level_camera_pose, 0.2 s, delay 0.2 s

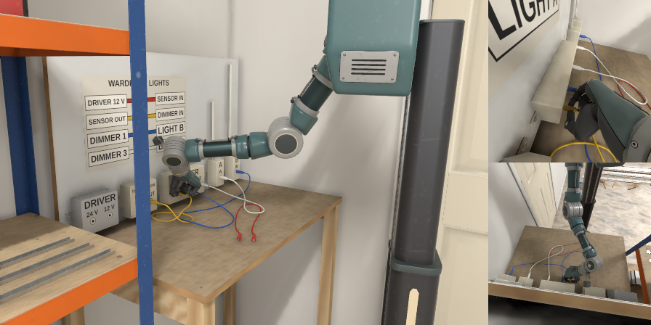R -211 402 1300, -37 90 23, 64 7 76, 0, tips 14 37 105, 19 56 108, 6 45 63, -10 43 56, -22 41 51. Base. Camera 442, 0 21 98, 100 -2 0
R447600575463590523564507576000t500500500i500500500m500500500r500500500l500500500 B500500500

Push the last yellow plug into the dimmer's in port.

R448600575462590522561507579000t508526481i506474479l500500501 B501500500
